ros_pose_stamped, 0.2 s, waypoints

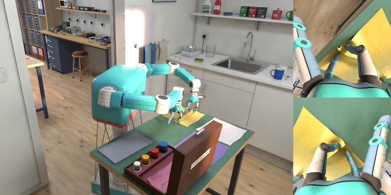R 385 118 14, 0 0 -100, -92 38 1, 19, tips 0 -16 124, 93 0 111, 0 17 124, -96 0 109. L 470 320 14, 0 0 -100, 92 -38 0, 21, tips 0 17 124, 96 0 108, 0 -17 124, -96 0 108. Base. Camera 638 -1372 847, -28 87 -41, 95 32 2
right_pose: {position: {x: 0.3845, y: 0.1181, z: 0.0137}, orientation: {x: 0.556, y: -0.831, z: -0.003, w: 0.001}}
right_gripper: {position: 0.0193}
right_thumb: {thumb_x: 0.0000, thumb_y: -0.0158, thumb_z: 0.1236}
right_index: {index_x: 0.0935, index_y: 0.0000, index_z: 0.1110}
right_middle: {middle_x: 0.0000, middle_y: 0.0169, middle_z: 0.1238}
right_ring: {ring_x: -0.0961, ring_y: 0.0000, ring_z: 0.1087}
left_pose: {position: {x: 0.4702, y: 0.3201, z: 0.0138}, orientation: {x: 0.832, y: 0.555, z: -0.001, w: 0.002}}
left_gripper: {position: 0.0212}
left_thumb: {thumb_x: 0.0000, thumb_y: 0.0173, thumb_z: 0.1240}
left_index: {index_x: 0.0962, index_y: 0.0000, index_z: 0.1084}
left_middle: {middle_x: 0.0000, middle_y: -0.0172, middle_z: 0.1240}
left_ring: {ring_x: -0.0965, ring_y: 0.0000, ring_z: 0.1084}
base: {forward: 0.0000, left: 0.0000, turn_left: 0.000}

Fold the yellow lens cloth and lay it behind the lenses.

right_pose: {position: {x: 0.3850, y: 0.1180, z: 0.0108}, orientation: {x: 0.556, y: -0.831, z: -0.002, w: 0.002}}
right_gripper: {position: 0.0075}
right_thumb: {thumb_x: 0.0000, thumb_y: -0.0104, thumb_z: 0.1232}
right_index: {index_x: 0.0967, index_y: 0.0000, index_z: 0.1079}
right_middle: {middle_x: 0.0000, middle_y: 0.0124, middle_z: 0.1229}
right_ring: {ring_x: -0.0965, ring_y: 0.0000, ring_z: 0.1086}
left_pose: {position: {x: 0.4703, y: 0.3203, z: 0.0110}, orientation: {x: 0.832, y: 0.555, z: -0.003, w: 0.001}}
left_gripper: {position: 0.0098}
left_thumb: {thumb_x: 0.0000, thumb_y: 0.0102, thumb_z: 0.1229}
left_index: {index_x: 0.0968, index_y: 0.0000, index_z: 0.1082}
left_middle: {middle_x: 0.0000, middle_y: -0.0137, middle_z: 0.1229}
left_ring: {ring_x: -0.0958, ring_y: 0.0000, ring_z: 0.1088}
